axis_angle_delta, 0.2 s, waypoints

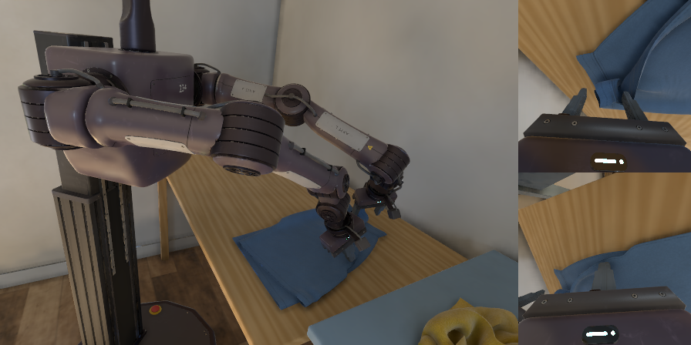R 600 113 28, 37 34 -86, -63 -59 -50, 0. L 642 300 72, -3 51 -86, -92 -36 -18, 66. Base. Camera 488 -595 528, -21 90 -39, 96 26 9

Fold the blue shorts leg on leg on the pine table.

left position: 0.0 0.0 0.1; rotation: -0.13 -0.63 0.76 0.3
base: 0.0 0.0 0.0
